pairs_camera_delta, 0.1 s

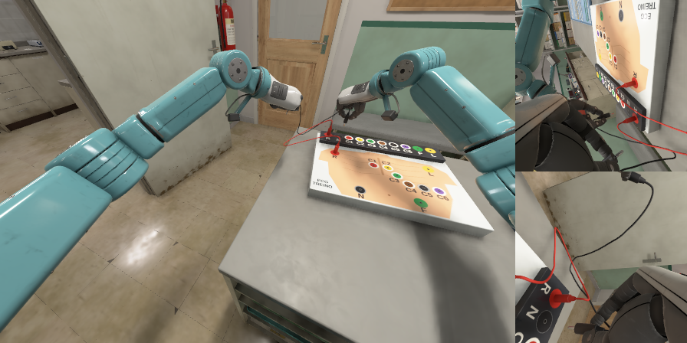R 301 -188 574, 34 30 89, -79 -42 44, 0, tips 17 36 124, 17 58 125, 7 45 63. L 91 -191 510, 26 -13 96, -95 -21 23, 1, tips 15 -35 124, 16 -57 126, 7 -45 62. Base. Head 0 43. Camera 388, 0 -73 -68

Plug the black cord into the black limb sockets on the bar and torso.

R: position x=-2 y=+18 z=+21 rotation rx=+0.4 ry=-0.4 rz=-0.2 grip=+1 thumb thumb_x=+2 thumb_y=+15 thumb_z=-5 index index_x=+2 index_y=-14 index_z=-6 middle middle_x=+0 middle_y=+0 middle_z=+0 | L: position x=+2 y=+2 z=+1 rotation rx=+0.2 ry=+0.0 rz=+0.0 grip=-1 thumb thumb_x=+1 thumb_y=-10 thumb_z=-3 index index_x=+1 index_y=+10 index_z=-3 middle middle_x=+0 middle_y=+0 middle_z=+0 | head pan=+0.1 tilt=-0.1
